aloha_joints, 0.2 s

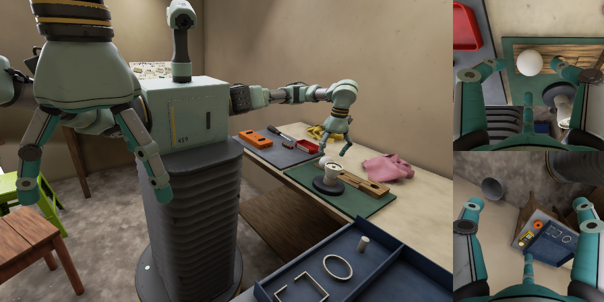R joints 129 45 -95 91 -119 146 82, 443 -275 334, 0 0 -100, 0 100 0, 142, tips 0 -82 147, 71 41 147, -71 41 147. L joints 114 100 -100 118 -135 130 0, 278 527 89, 0 0 -100, 87 49 0, 77, tips 0 47 147, 40 -24 146, -40 -23 146. Torso joints 255. Base. Camera 715 -288 489, -74 50 -46, 55 83 3
[1.989, 1.751, -1.752, 2.055, -2.350, 2.270, 0.003, 0.54, 0.000, 0.047, 0.147, 0.040, -0.024, 0.146, -0.040, -0.023, 0.146, 2.258, 0.786, -1.660, 1.585, -2.080, 2.545, 1.429, 1.00, 0.000, -0.082, 0.147, 0.071, 0.041, 0.147, -0.071, 0.041, 0.147, 0.255, 0.000, 0.000, 0.000]

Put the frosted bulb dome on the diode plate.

[1.986, 1.761, -1.830, 2.059, -2.318, 2.154, 0.069, 0.49, 0.000, 0.044, 0.147, 0.037, -0.022, 0.146, -0.038, -0.022, 0.146, 2.258, 0.785, -1.661, 1.585, -2.080, 2.545, 1.428, 1.00, 0.000, -0.082, 0.147, 0.071, 0.041, 0.147, -0.071, 0.041, 0.147, 0.254, 0.000, 0.000, 0.000]
